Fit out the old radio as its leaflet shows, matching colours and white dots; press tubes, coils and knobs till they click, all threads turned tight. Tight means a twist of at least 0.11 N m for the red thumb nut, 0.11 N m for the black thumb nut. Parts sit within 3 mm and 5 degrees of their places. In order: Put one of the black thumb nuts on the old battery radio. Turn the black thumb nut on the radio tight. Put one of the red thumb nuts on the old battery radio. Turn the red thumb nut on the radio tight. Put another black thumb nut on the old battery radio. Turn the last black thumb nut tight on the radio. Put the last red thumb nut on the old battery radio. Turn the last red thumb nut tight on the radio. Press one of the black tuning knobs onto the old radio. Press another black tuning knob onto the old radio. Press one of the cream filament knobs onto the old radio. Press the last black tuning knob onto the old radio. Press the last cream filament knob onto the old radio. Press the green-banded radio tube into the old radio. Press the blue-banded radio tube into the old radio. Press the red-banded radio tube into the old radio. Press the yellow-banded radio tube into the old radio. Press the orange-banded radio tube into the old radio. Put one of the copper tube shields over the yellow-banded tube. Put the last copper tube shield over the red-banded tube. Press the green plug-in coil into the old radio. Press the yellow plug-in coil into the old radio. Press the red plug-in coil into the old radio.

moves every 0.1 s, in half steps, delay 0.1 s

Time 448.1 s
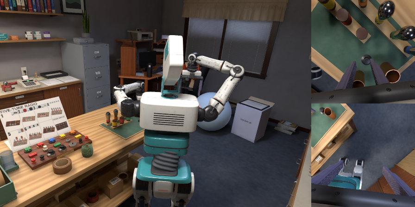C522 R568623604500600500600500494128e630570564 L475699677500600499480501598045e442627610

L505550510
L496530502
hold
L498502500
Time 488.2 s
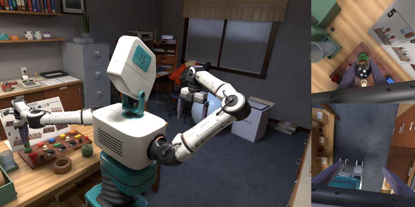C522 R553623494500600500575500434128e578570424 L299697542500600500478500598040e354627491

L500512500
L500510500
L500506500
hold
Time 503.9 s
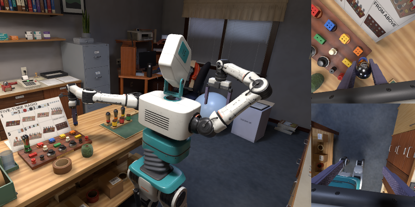C522 R600623550500600500576500435128e626569481 L353689606501600500479500598040e401616549

B438500501
B443500501
B449500501
B457500500
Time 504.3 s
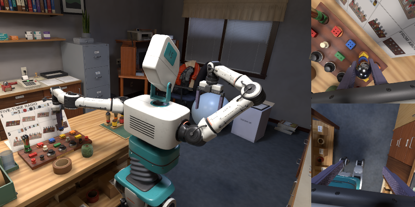C522 R582623529500600500576500436128e608569460 L335689585501600500479500598040e384616528

B466500500
B477500500
B488500501
hold
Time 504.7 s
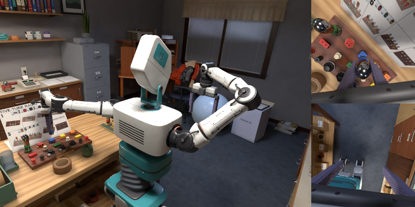C522 R572623517500600500576500436128e598569448 L325689572501600500479500598040e373616516

hold
hold
hold
hold
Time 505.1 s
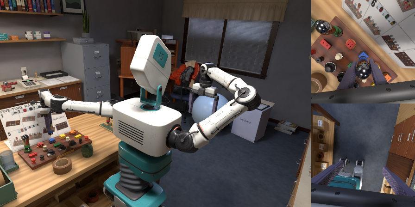C522 R572623517500600500577500436128e598569447 L324689572501600500478500598040e373616515

L500510500
L500520502
L500524502500500502500
L500522502
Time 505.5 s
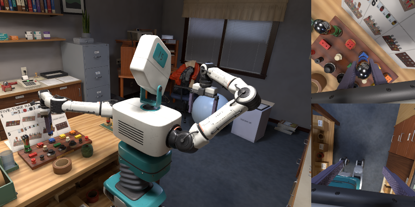C522 R572623517500600500577500436128e598569447 L324692572501600500478500598040e373617515

L500522500
L500522500
L500518500
L500512500
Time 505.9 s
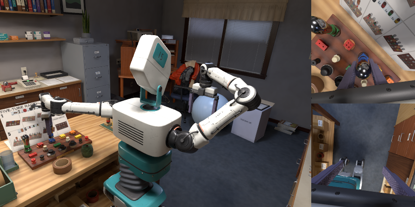C522 R572623517500600500577500436128e598569447 L324697572500600500478500598040e373619515

L500510500
L500512500
hold
hold
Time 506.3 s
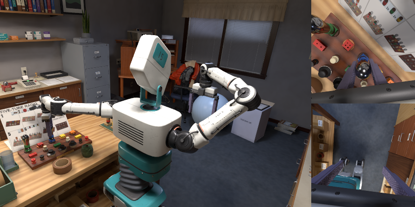C522 R572623517500600500577500436128e598569447 L324700572500600500478500598040e373621516

hold
L500508500
L500516500
L500522500
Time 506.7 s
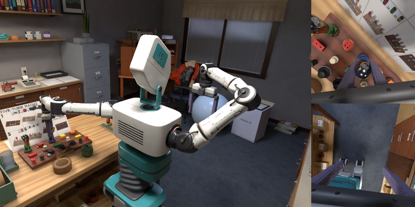C522 R572623517500600500577500436128e598569447 L324701572500600500478500598040e373621516

L500530500
L500532500
L500530498
L500522498
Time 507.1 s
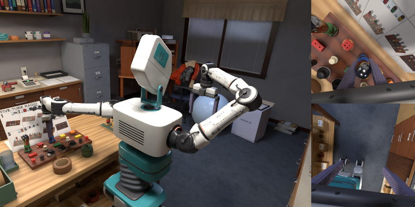C522 R572624516499600500577501436128e598569447 L324701572499600500478499598040e372622516

L500512498
L500510498
hold
hold
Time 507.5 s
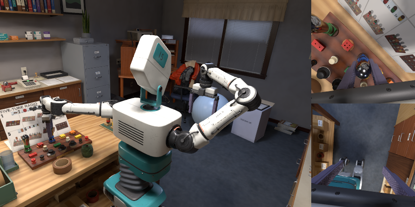C522 R572623516500600500577500436128e598569447 L324701572499600500478499598040e373621516

L500502498
L500494498
hold
hold
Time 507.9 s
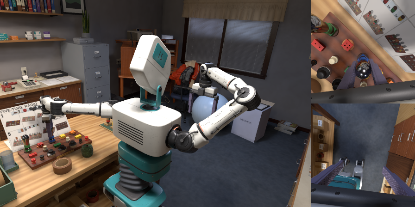C522 R571623517500600500577500436128e598569447 L324701572499600500478500598040e373621515

hold
L500494498500500498517
hold
hold
hold
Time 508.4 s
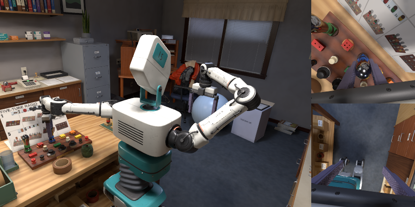C522 R571623517500600500577500436128e598569447 L324701572500600501478500598040e373621515

hold
hold
L500486502
L500460502
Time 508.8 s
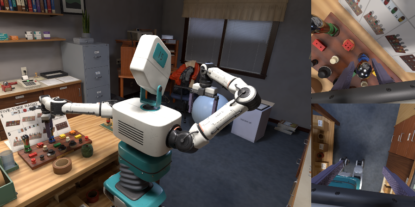C522 R572623516500600500577500436128e598569447 L324700572500600500478500598057e373621516

L500438500e502476498
L502424500e504470496
L504416504e506464497
L513414513
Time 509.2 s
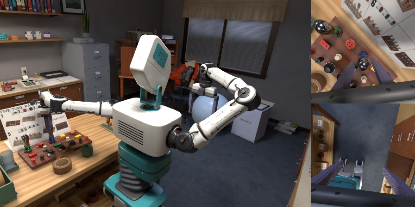C522 R572623517500600500577500436128e598569447 L324688572500600500478500598057e373615515

L529426527
L549446548
L562470565
L571494572
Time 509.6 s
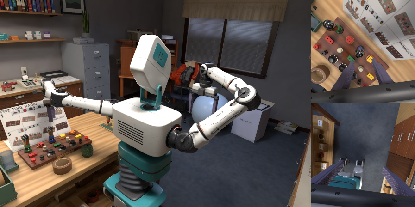C522 R572623516500600500577500436128e598569447 L331671578500600500478500598057e374607517

L573508574e499498534
L573512576500502500500e498506540
L575510575
L575512575
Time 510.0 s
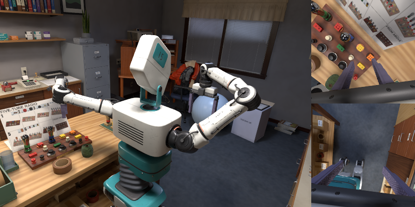C522 R572623517500600500577500436128e598569447 L346672594500600500479500598057e374606525

L575512575
L573512576
L573512576e509512559
L573512574e512518565
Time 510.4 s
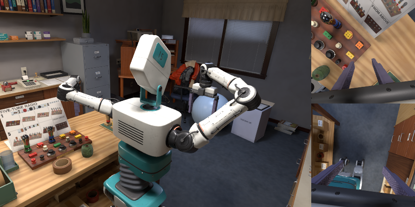C522 R572623517500600500577500436128e598569447 L363674611500600500479500598057e375606537

L575510573e516518569
L575510575e521522570
L573512576502502500500
L573512576
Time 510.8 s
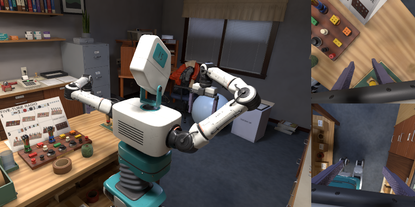C522 R572623517500600500577500436128e598569447 L380676628500600500479500598057e379610553

L573512574
L573512574
L573514574
L571516572
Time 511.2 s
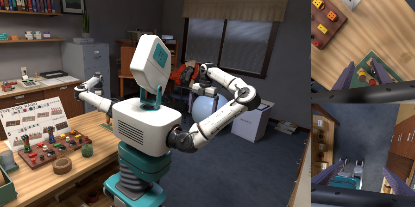C522 R572623517500600500577500436128e598569447 L396679644500600500480500598057e388618570

L555524555
L531536531
L509532513
L500516504
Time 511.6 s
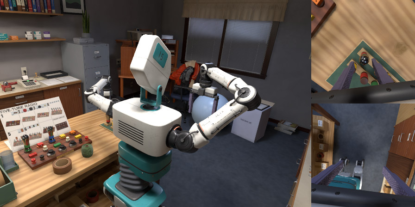C522 R572623517500600500577500436128e598569447 L408685656500600500480500598057e399626582

L500502500500502500500
hold
hold
Re496510500 L498518500e498512498
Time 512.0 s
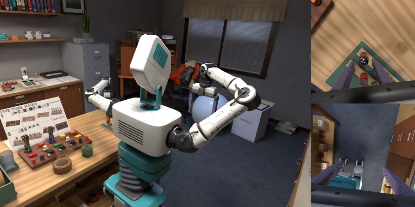C522 R572623517500600500577500436128e598569447 L408687656500600500481500598057e399627582

L498540502
L498548502
L500550500
L500552498
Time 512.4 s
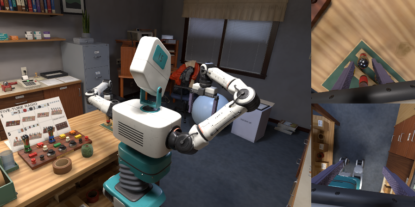C522 R572623517500600500577500436128e597570447 L408694657500600500481500598057e399629582

L500550500
L500542500
L500532500
L500518500
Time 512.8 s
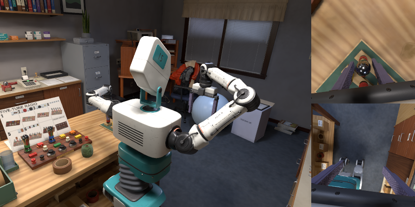C522 R572623517500600500577500436128e597570447 L408704656500600500481500598057e399631582

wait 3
L500500500
hold
L502500502
hold
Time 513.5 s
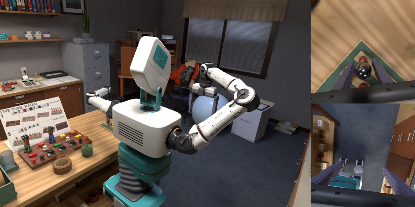C522 R572623517500600500577500436128e597570447 L408707656500600500481500598057e399632582

hold
L500500500
hold
L500500500500500500460
L500500500500500500460
L500500500500500500460
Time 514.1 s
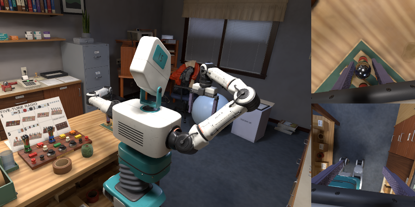C522 R572623517500600500577500436128e597570447 L408707657500600500481500598057e400632582

L500500500500500500460
L500500500500500500490
L500500500500500500490
L500496500500500500490
L500474500
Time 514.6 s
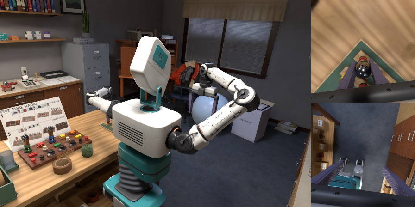C522 R572623517500600500577500436128e597570447 L408707657500600500481500598040e400632582

L500448500
L498428498
L493418495
L482418482
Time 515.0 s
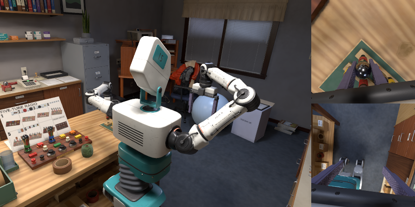C522 R572623517500600500577500436128e597570447 L408694656500600500481500598040e399630582

L469426465
L449446446
L436466434
L429478426
